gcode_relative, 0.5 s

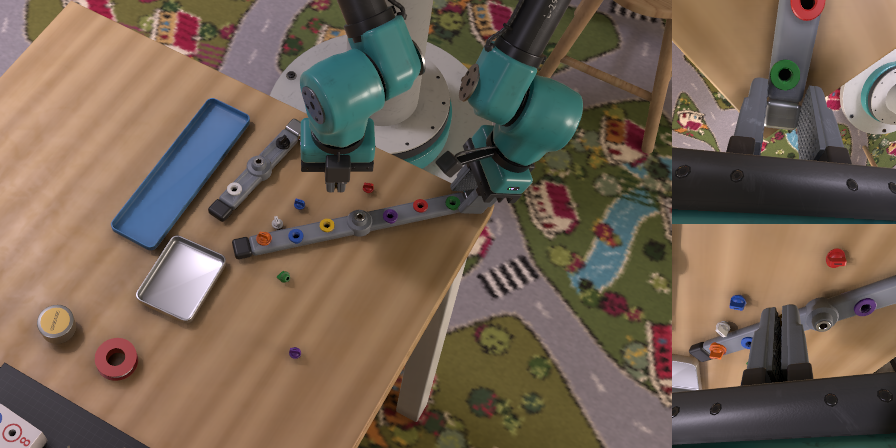R 695 -30 72, 1 0 -100, -15 99 -1, 3. L 667 159 22, 15 -37 -92, -93 -37 0, 27. Camera 1473 47 1301, -50 -5 -87, -13 99 2

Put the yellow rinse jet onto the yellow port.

T1 G91 G1 X30.7 Y-3.4 Z3.6 A0.0 B0.3 C48.2 S0.0
T2 G91 G1 X0.0 Y0.0 Z0.0 A0.0 B0.0 C0.0 S0.0
